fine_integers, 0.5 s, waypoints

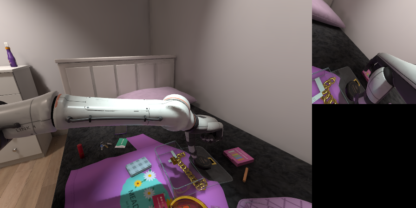R 741 632 104, 19 18 -96, 44 86 25, 62, tips 22 9 177, 21 123 178, 9 62 105, -14 57 94, -30 55 85. Camera 733 102 486, -33 87 -36, 94 34 -2
74140,63184,10385,7131,28960,3379,6196,2161,936,17650,2120,12318,17810,868,6208,10512,-1387,5724,9403,-2998,5546,8454

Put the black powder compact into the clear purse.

74016,63314,10793,10698,29123,4014,6188,2125,907,17653,2110,12385,17820,866,6209,10524,-1396,5726,9423,-2956,5544,8442
